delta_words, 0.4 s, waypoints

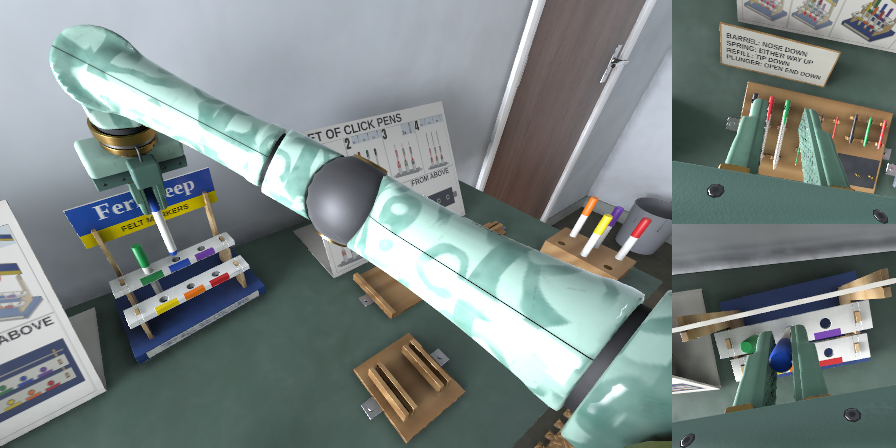R -285 263 408, -21 94 25, 76 0 65, 13. L -529 241 -89, -23 91 35, 83 0 55, 26. Base. Head -33 37. Camera 484, 0 60 80, 100 0 0

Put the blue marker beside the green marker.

R right 1 down 18 near 2 cw 1 close 13 L right 1 tipaway 0 B500500500 E501500
